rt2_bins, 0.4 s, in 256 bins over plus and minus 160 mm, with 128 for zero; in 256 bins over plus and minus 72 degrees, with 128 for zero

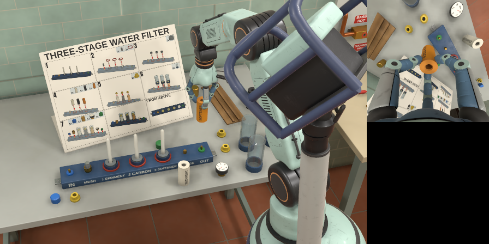R 331 -360 211, 0 -1 -100, 56 83 -1, 30, tips 0 -22 146, 20 12 146, -21 11 147. Base. Camera -3 930 1266, 22 -72 -65, -95 -30 1

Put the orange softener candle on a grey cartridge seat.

0 173 182 155 128 128 128 227 128 128 128 128 128 128 128 128 128 128 128 128
